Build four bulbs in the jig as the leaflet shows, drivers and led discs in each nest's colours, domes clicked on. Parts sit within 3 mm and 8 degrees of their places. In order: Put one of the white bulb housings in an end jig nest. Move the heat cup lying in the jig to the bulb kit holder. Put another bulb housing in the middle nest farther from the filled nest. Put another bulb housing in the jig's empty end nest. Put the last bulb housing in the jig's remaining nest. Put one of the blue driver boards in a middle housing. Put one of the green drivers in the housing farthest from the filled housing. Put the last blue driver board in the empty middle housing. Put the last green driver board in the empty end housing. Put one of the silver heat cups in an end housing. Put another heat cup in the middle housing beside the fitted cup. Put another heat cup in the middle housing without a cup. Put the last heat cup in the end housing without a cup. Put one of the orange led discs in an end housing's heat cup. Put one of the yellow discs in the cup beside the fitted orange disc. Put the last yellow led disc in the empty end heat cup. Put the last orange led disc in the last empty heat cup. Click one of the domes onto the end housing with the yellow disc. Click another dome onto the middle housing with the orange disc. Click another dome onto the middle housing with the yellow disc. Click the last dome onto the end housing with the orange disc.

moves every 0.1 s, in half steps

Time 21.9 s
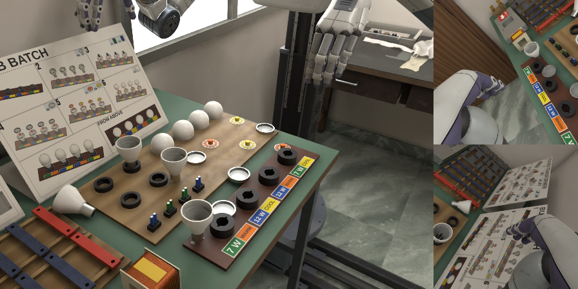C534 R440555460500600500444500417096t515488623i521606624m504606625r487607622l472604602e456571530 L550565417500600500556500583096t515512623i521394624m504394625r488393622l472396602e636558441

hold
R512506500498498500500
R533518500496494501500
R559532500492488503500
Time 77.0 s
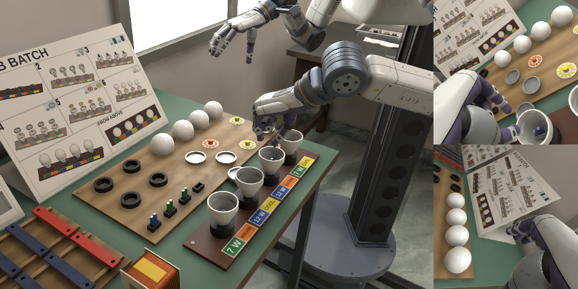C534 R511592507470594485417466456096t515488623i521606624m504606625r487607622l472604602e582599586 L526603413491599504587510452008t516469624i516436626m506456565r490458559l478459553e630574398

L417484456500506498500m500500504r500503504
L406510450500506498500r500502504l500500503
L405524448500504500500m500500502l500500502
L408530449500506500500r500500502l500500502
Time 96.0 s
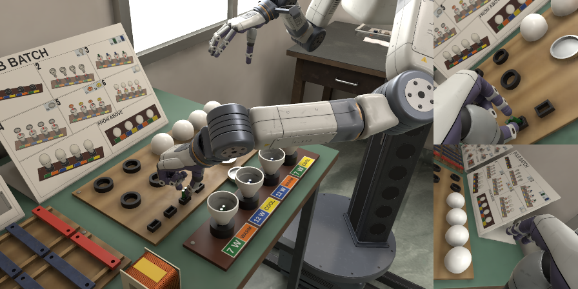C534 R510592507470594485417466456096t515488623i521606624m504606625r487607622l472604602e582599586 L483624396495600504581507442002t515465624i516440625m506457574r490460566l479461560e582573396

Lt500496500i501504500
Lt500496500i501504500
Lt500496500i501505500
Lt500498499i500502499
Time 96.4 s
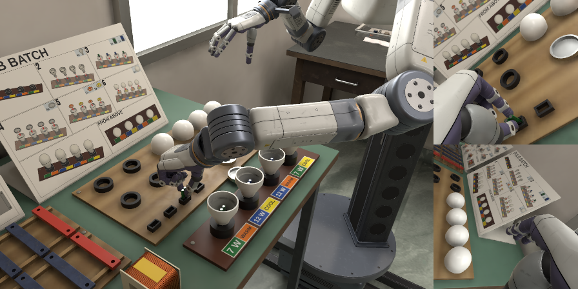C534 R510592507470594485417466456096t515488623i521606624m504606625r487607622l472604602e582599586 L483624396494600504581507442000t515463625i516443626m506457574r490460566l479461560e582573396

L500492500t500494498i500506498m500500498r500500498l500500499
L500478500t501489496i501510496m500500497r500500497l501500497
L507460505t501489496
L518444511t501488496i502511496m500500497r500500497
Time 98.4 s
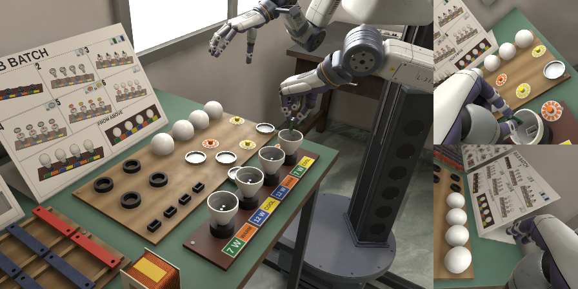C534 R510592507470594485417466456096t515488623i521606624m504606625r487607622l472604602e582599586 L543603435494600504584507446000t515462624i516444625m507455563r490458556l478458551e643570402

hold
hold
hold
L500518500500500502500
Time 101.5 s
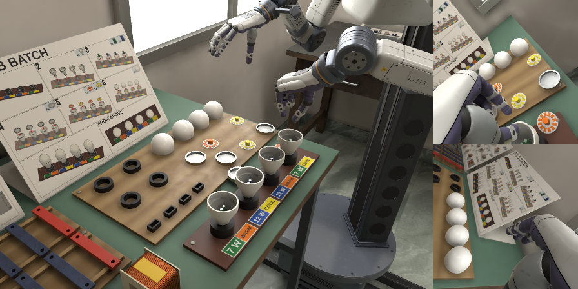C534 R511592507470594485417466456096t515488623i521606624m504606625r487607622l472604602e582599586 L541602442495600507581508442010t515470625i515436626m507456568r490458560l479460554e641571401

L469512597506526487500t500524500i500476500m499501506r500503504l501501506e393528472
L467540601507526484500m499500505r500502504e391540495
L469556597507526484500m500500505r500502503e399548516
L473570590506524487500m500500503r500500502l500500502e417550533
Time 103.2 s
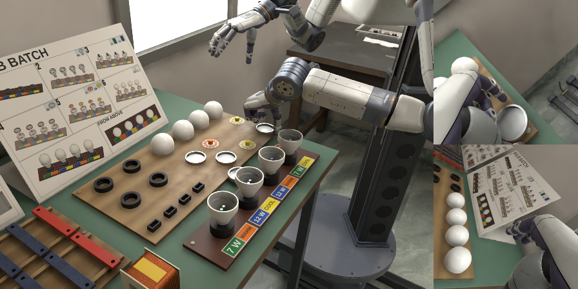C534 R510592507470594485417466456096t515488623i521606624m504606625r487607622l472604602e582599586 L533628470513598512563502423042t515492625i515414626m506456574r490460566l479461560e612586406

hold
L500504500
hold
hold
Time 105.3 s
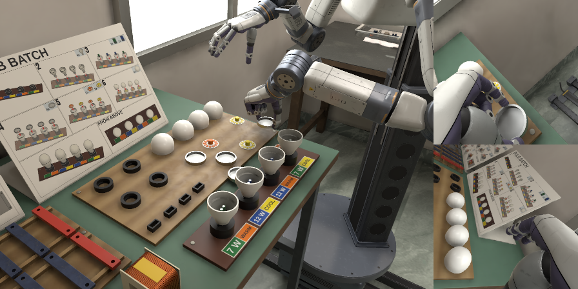C534 R510592507470594485417466456096t515488623i521606624m504606625r487607622l472604602e582599586 L533623470512598512563502423031t515486624i515425625m506456566r490460559l479460554e612584404

L514424441m500499499r500499499l500499499
L517436424
L518448409
L519460403e546446461
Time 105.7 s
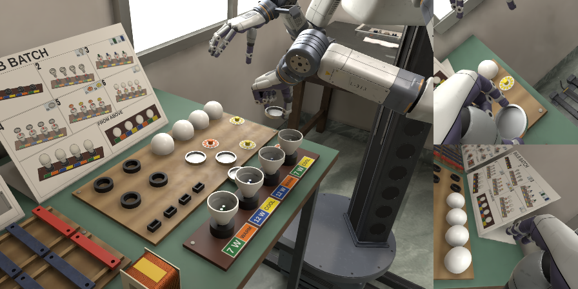C534 R510592507470594484417466456096t515488623i521606624m504606625r487607622l472604602e582599586 L536607454512599512563502423031t515486624i515425625m506455565r490459558l478459553e616574394

L519470401e551458477
L520476409
L516488428
L511502449
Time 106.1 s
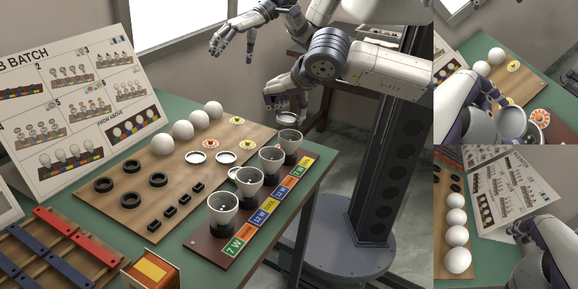C534 R510592507470594484417466456096t515488623i521606624m504606625r487607622l472604602e582599586 L540602438512598513564502423031t515486624i515425625m506455565r490459558l478459552e626567391

L505506473
hold
hold
hold
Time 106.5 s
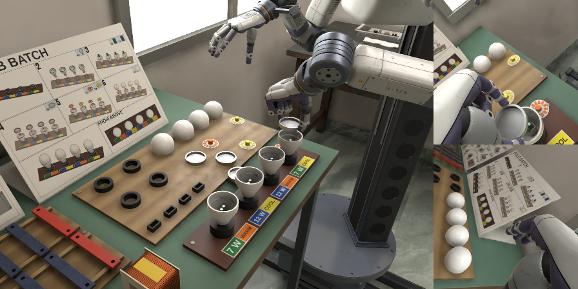C534 R510592507470594485417466456096t515488623i521606624m504606625r487607622l472604602e582599586 L541603433512598512563502423031t515486624i515425625m506455565r490459558l478459552e627566391

L503514506
L506528511
L508534511500498502500
L506530509
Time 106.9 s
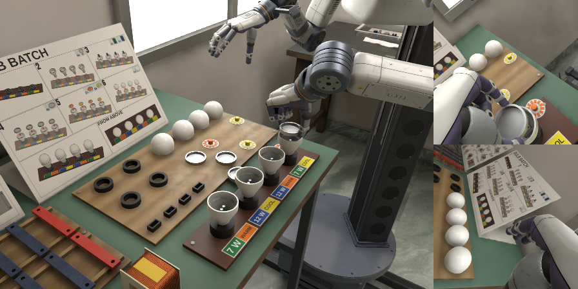C534 R510592507470594485417466456096t515488623i521606624m504606625r487607622l472604602e582599586 L542608435512599513564502423031t515486624i515425625m506455565r490459558l478459552e628568392

L505524505
L503516504
hold
L500502500
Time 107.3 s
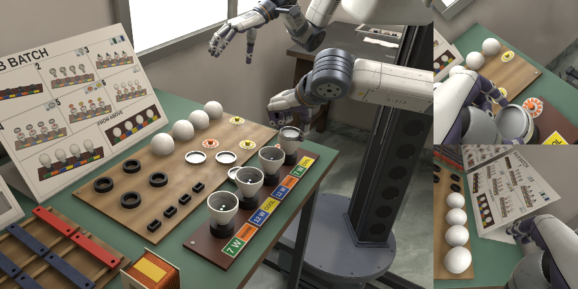C534 R510592507470594485417466456096t515488623i521606624m504606625r487607622l472604602e582599586 L542611435511599513564502423031t515486624i515425625m506455565r490459558l478459552e630569394

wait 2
Lt500496500i500504500
Lt500501500i500501500
Lt500502500i500498500
L500498500t500504500i500496500
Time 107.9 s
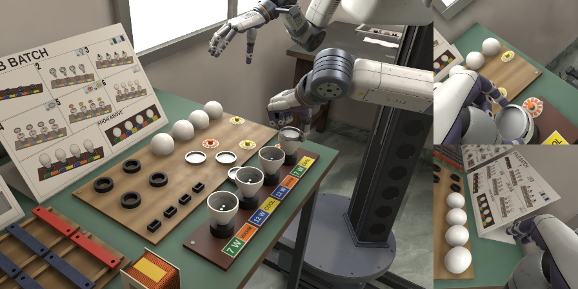C534 R510592507470594485417466456096t515488623i521606624m504606625r487607622l472604602e582599586 L542611435511599513564502423033t515487624i515425626m506455565r490459558l478459552e630569394

Lt500505500i500491500m500501502r500500502l500500501
L500500500m500501505
Lt500501500i500495500m500500506r500501506l501503503
Lt500499500i500499500m500500506l501502504
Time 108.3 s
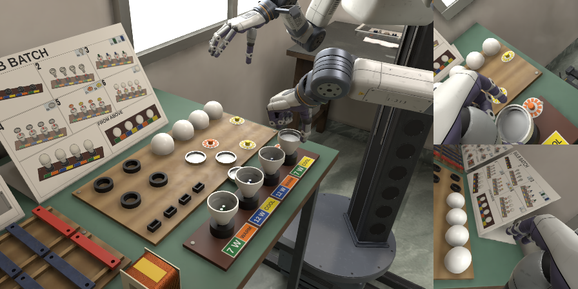C534 R510592507470594485417466456096t515488623i521606624m504606625r487607622l472604602e582599586 L542611435511599513564502423041t515492624i515416626m506456569r490459560l478459554e630569394

L498488500m500500505r500500504l500501503
L496468501t500499500r500500502l500500502
L476460500498492502500t500501500i500498500r500500502l500500502
L443466500495480505500
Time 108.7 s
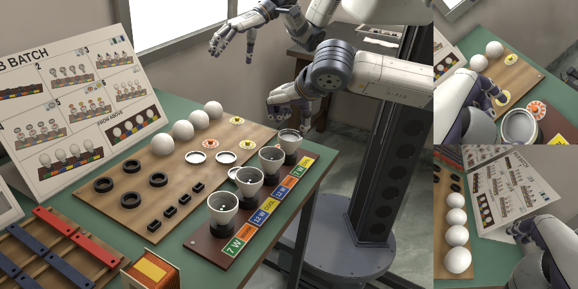C534 R510592507470594485417466456096t515488623i521606624m504606625r487607622l472604602e582599586 L541606435511599512565502424040t515491624i515416626m506456574r490460564l478461557e628568392

L417488501491472506500l500500502
L404510499489468506500r500500501
L402530499489466508500
L404542499490466510500e440546527
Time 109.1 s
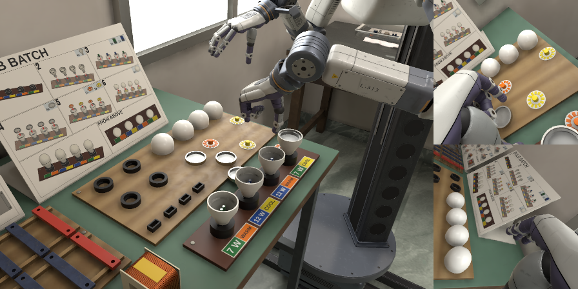C534 R510592507470594485417466456096t515488623i521606624m504606625r487607622l472604602e582599586 L525606435506600508578500437042t515492624i515414626m506456574r490460566l478461559e615571391

L413552499490470510500e448552538
L423562502491474508500e457552544
L443564502493480505500
L470556501
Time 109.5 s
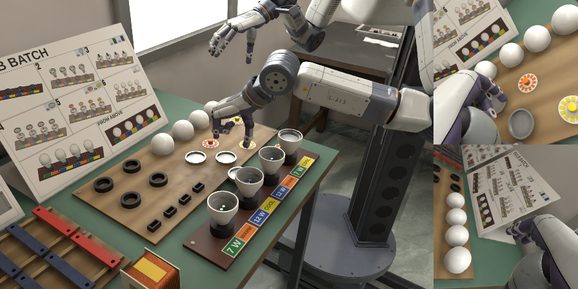C534 R510592507470594485417466456096t515488623i521606624m504606625r487607622l472604602e582599585 L507618434499600502589501455042t515492624i515414626m506456574r490460566l478461559e606581399

L488540500498496502500
L498520500
hold
hold
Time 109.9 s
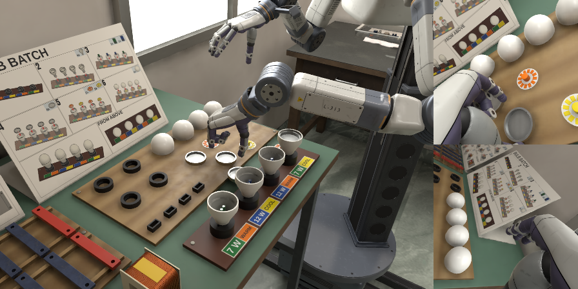C534 R510592507470594485417466456096t515488623i521606624m504606625r487607622l472604602e582599586 L505623434499600501590502457042t515492624i515414626m506456574r490460566l478461559e605582401

L500500500
L500502500
L500510500
L500520500
L500524500
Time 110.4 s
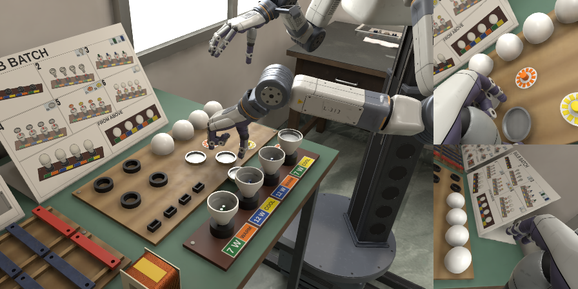C534 R510592507470594485417466456096t515488623i521606624m504606625r487607622l472604602e582599586 L505625434498600501590502457042t515492624i515414626m506456574r490460566l478461559e606583402

L500522500
L500516500
L500510500
hold
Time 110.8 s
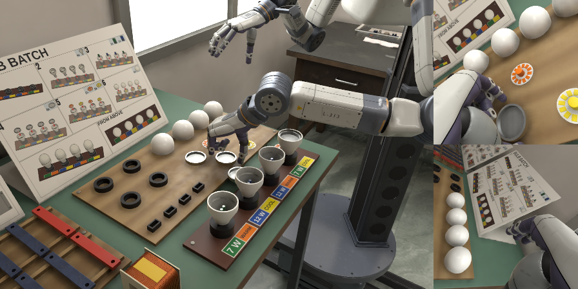C534 R510592507470594485417466456096t515488623i521606624m504606625r487607622l472604602e582599586 L505628434498600501590502457042t515492624i515414626m506456574r490460566l478461559e606584403

L500502500
L500502498t500494500i500505500
Lt500488500i500511500
Li500511500
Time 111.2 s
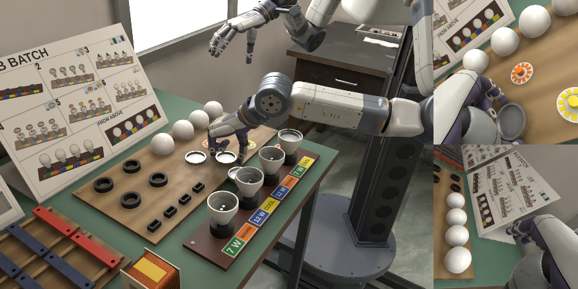C534 R510592507470594485417466456096t515488623i521606624m504606625r487607622l472604602e582599586 L505629434499600501590502457033t515487624i515421626m506456574r490460566l478461559e606584403

L500502500t500489500i500510500
Lt500501500i500502500
Lt501496500i501506499m500500499r500500498l501500499
Lt501495499i501507498m500500497r500500497l501500497
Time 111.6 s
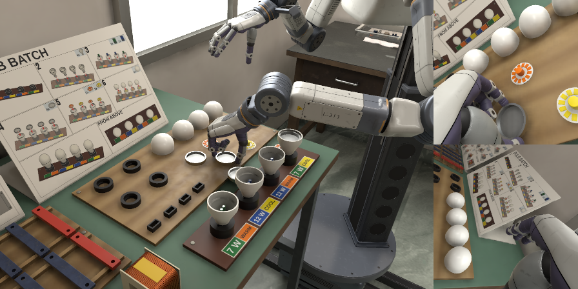C534 R510592507470594485417466456096t515488623i521606624m504606625r487607622l472604602e582599586 L505629434499600501590502457031t515486625i515424626m506456573r490460565l479461559e606584403

Lt501492499i501509498
Li500508499m500500497r500500497
Lm500500497r500500497l500500498
Lm500500497l500500498
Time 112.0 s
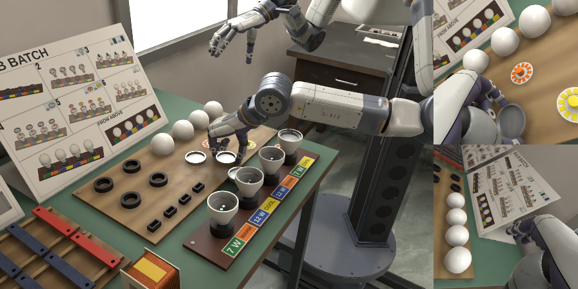C534 R510592507470594485417466456096t515488623i521606624m504606625r487607622l472604602e582599586 L505629434499600501590502457031t515486624i515424625m506456570r490460562l479461556e606584403

Lm500500497r500500497l500499498
L500492500
L500474500m500500497r500499498l500499498
L502448498
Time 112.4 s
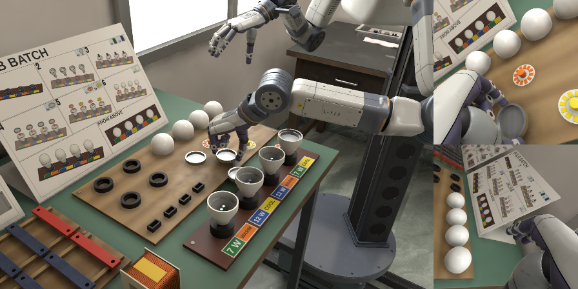C534 R510592507470594485417466456096t515488623i521606624m504606625r487607622l472604602e582599586 L505625434499600501590502457031t515486624i515424625m506456566r490459559l479460553e606583402

L507424493
L520414484t499492499m500499499r499499499l500499499
L534414472e524464465
L549430459e545462468
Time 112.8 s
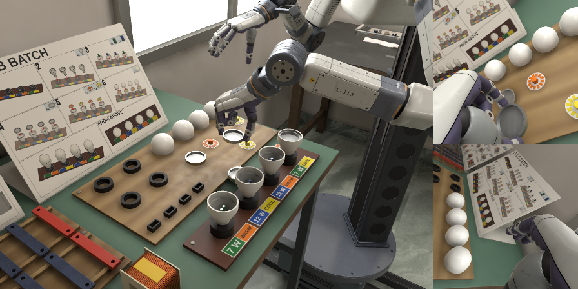C534 R510592507470594484417466456096t515488623i521606624m504606625r487607622l472604602e582599586 L510609430498600501590502457031t514485624i515424625m506455565r490458558l478459552e608577396

L563448446e566460472
L570468439e578464482
L570482439
L560496447
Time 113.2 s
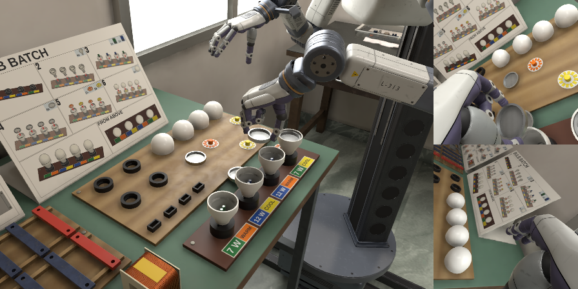C534 R510592507470594484417466456096t515488623i521606624m504606625r487607622l472604602e582599586 L524602418498600501590502457031t514485624i515424625m506455565r490458558l478459552e623570392

L544508462
L524512477
L510508490
hold
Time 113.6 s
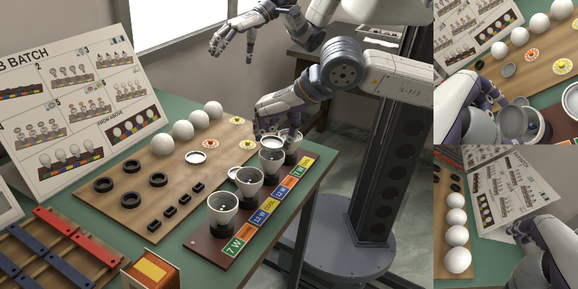C534 R510592507470594485417466456096t515488623i521606624m504606625r487607622l472604602e582599586 L529604414498600501590502457031t514485624i515424625m506455565r490458558l478459552e630569394

hold
L501514506500500498500
L503528508
L503530508
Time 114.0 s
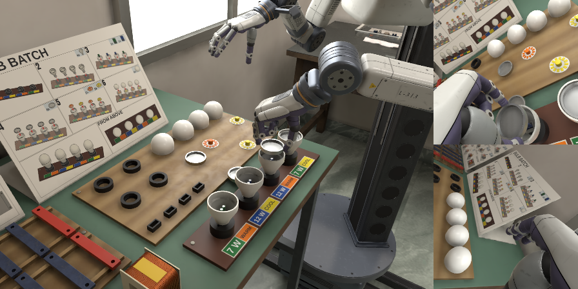C534 R510592507470594485417466456096t515488623i521606624m504606625r487607622l472604602e582599586 L529607415499600501590501457031t514485624i515424625m506455565r490458558l478459552e630570395

L503522504
L500516502
L500514500
hold
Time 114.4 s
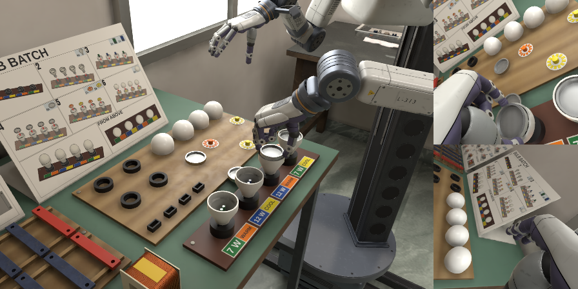C534 R510592507470594485417466456096t515488623i521606624m504606625r487607622l472604602e582599586 L529611415499600501590501457031t514485624i515424625m506455565r490458558l478459552e631571396

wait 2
Lt501496500i501504500
Lt500501500i500501500
L500498500t500502500i500498500
Lt500504500i500496500
Lt500505500i500492500m500501502r500500502l500500502
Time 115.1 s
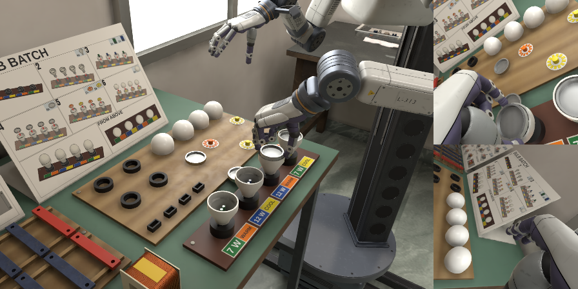C534 R510592507470594485417466456096t515488623i521606624m504606625r487607622l472604602e582599586 L529611415499600501590501457034t514488624i515422625m506455565r490458558l478459552e631571396

Lm500501505r500501505l501502503
Lt500501500i500496500m500501507r500500504l500501503
L498488502500498500500t501499500m500500506r500500503l501502503
L492464503m500500505r500500502l501502503
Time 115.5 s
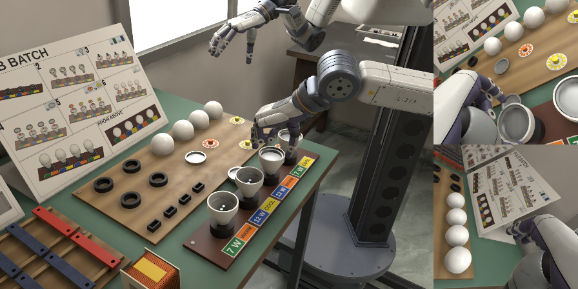C534 R510592507470594485417466456096t515488623i521606624m504606625r487607622l472604602e582599586 L529610416499600501590501457040t514491624i515416626m506456571r490459562l478460556e631571396

L470456514500494500500t500501500i500498500r500500502l501501503
L432466528500488500500t500502500r500500502
L406492541500484500500r500500502
L394512545500482500500l500500501e390532508
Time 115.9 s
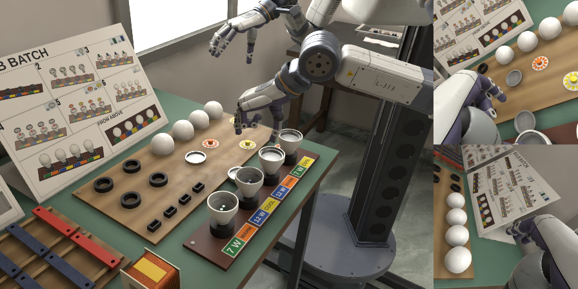C534 R511592507470594485417466456096t515488623i521606624m504606625r487607622l472604602e582599586 L518604421499600501593501464042t515492624i515414626m506456574r490459565l479461559e618571392

L395530547500482500500r500501501
L395538547500482502500
L402548544498482502500
L410558541498484502500
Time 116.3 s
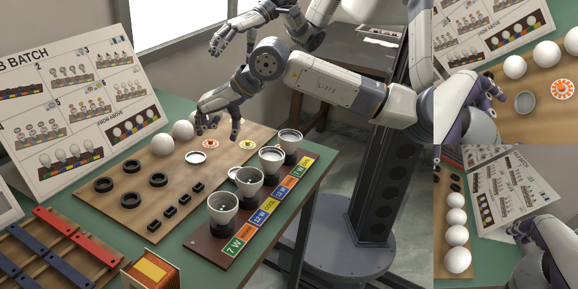C534 R510592507470594485417466456096t515488623i521606624m504606625r487607622l472604602e582599585 L497611429499600501597501476042t515492624i515414626m506456574r490460566l479461559e597580399

L431564533500488502500
L459562522500492502500
L484546511
L497524505
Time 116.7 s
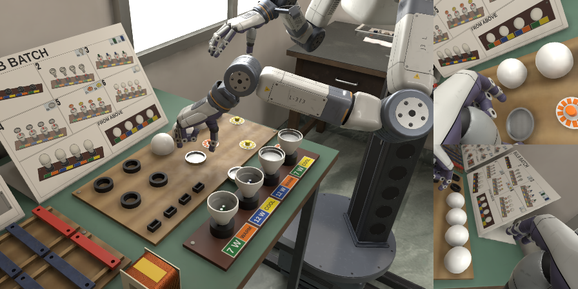C534 R510592507470594485417466456096t515488623i521606624m504606625r487607622l472604602e582599586 L487622434499600501598501482042t515492624i515414626m506456574r490460566l479461559e589586408

L500508500
hold
hold
L500510500
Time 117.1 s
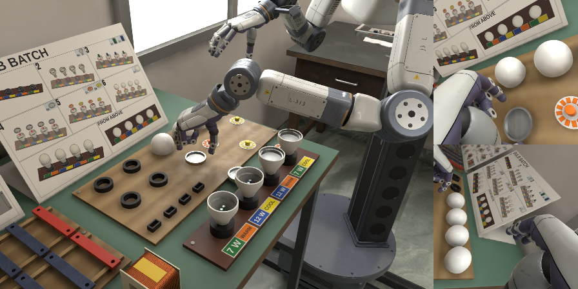C534 R510592507470594485417466456096t515488623i521606624m504606625r487607622l472604602e582599586 L486623434498600500598502482042t515492624i515414626m506456574r490460566l479461559e590586408

L500520500
L500526500
L500524500
L498516500
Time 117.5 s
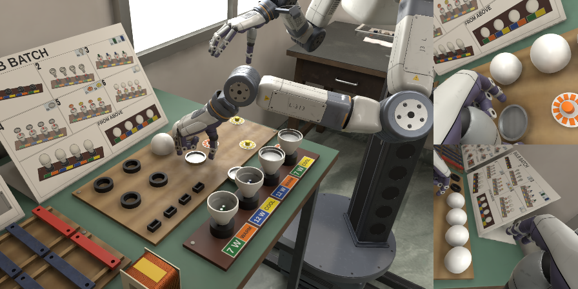C534 R510592507470594485417466456096t515488623i521606624m504606625r487607622l472604602e582599586 L486627434498600500598502482042t515492624i515414626m506456574r490460566l479461559e590587409

L500510500
L500506500
hold
hold
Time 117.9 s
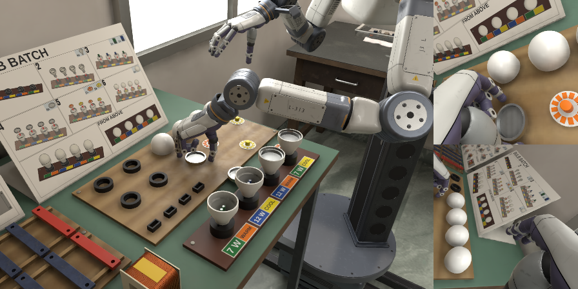C534 R510592507470594485417466456096t515488623i521606624m504606625r487607622l472604602e582599586 L486629434498600500598502482042t515492624i515414626m506456574r490460566l479461559e590588410

Lt500488500i500511500
hold
Lt500488500i500511500
Lt500491500i500506500
Lt500499500i501505499
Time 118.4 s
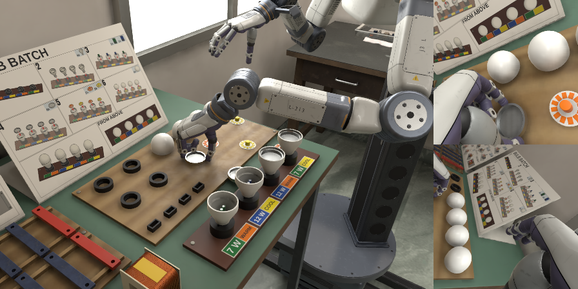C534 R510592507470594485417466456096t515488623i521606624m504606625r487607622l472604602e582599586 L486629434498600500598502482031t515485624i514423626m506456574r490460566l479461559e590588410

Lt500495500i501508499m500500497r500500497l501499498
L500504498
Lt501493499i501508499m500500497l501500497
Lm500500497r500500497l500500498
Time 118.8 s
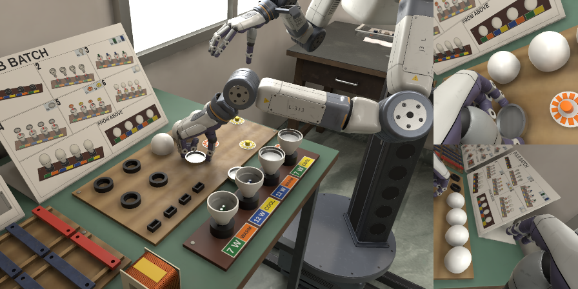C534 R510592507470594485417466456096t515488623i521606624m504606625r487607622l472604602e582599586 L486629434498600500598502482031t515486625i515424625m506456571r490460563l479461557e590588410

Lm500500497l500500498
hold
L500500500t500493499m500500497r500499497l501499498
L500482500
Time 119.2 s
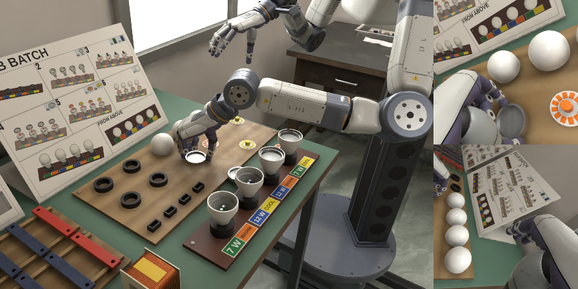C534 R510592507470594485417466456096t515488623i521606624m504606625r487607622l472604602e582599586 L486628434499600500598501482030t515486624i515425625m506456567r490459560l479460554e590588410

L503460495
L511436482t500492499m500499498r500499498l500499498
L523426469
L538428449e531470456
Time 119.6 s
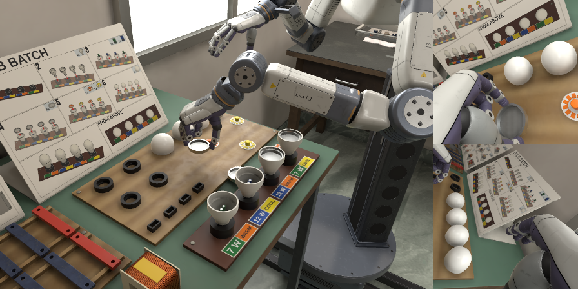C534 R510592507470594485417466456096t515488623i521606624m504606625r487607622l472604602e582599586 L489616430498600500598502482031t515486624i515425625m506455565r490458558l479459552e591584405

L549440434
L555454423
L559466420
L560472416
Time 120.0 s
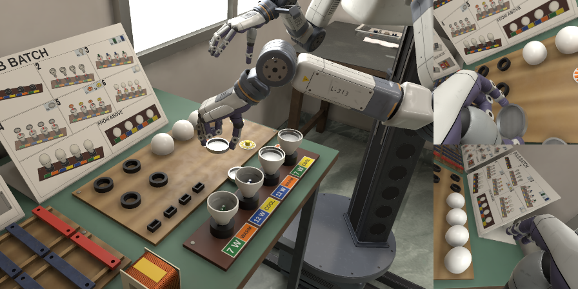C534 R510592507470594484417466456096t515488623i521606624m504606625r487607622l472604602e582599586 L501607414498600500598502482031t515486624i515425625m506455565r490458558l479459552e603576395

L561476418
L559482420e564472482
L554486425
L542496442
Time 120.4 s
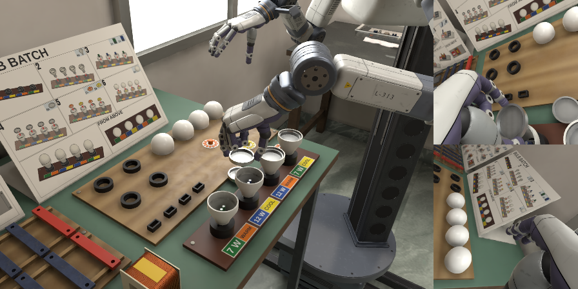C534 R510592507470594484417466456096t515488623i521606624m504606625r487607622l472604602e582599586 L511603400498600501598502482031t515486624i515425625m506455565r490458558l479459552e616570391

L529504458
L517508479
L506504491500500498500
hold
